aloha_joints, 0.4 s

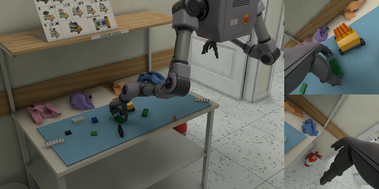R joints -26 19 140 8 -76 14, 330 -311 238, 0 0 -100, 100 0 0, 96, tips 15 -12 123, 26 105 124, 5 106 125, -16 106 122, -40 102 103. L joints -29 26 99 9 -34 23, 315 429 45, 0 0 -100, -99 -16 -1, 83, tips 15 2 124, 25 -96 126, 5 -95 125, -11 -40 66, -27 -38 60. Torso joints 603. Base. Camera -990 1244 935, 72 -54 -44, -60 -80 -1
[-0.499, 0.455, 1.725, 0.163, -0.590, 0.407, 0.86, 0.015, 0.002, 0.124, 0.025, -0.096, 0.126, 0.005, -0.095, 0.125, -0.011, -0.040, 0.066, -0.027, -0.038, 0.060, -0.458, 0.326, 2.436, 0.148, -1.318, 0.252, 1.00, 0.015, -0.012, 0.123, 0.026, 0.105, 0.124, 0.005, 0.106, 0.125, -0.016, 0.106, 0.122, -0.040, 0.102, 0.103, 0.603, 0.000, 0.000, 0.000]

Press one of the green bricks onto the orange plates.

[-0.473, 0.426, 1.668, 0.164, -0.558, 0.372, 0.86, 0.015, 0.002, 0.124, 0.025, -0.096, 0.126, 0.005, -0.095, 0.125, -0.011, -0.040, 0.066, -0.027, -0.037, 0.060, -0.458, 0.327, 2.436, 0.150, -1.318, 0.253, 1.00, 0.015, -0.012, 0.123, 0.026, 0.105, 0.124, 0.005, 0.106, 0.125, -0.016, 0.106, 0.122, -0.040, 0.102, 0.103, 0.603, 0.000, 0.000, 0.000]
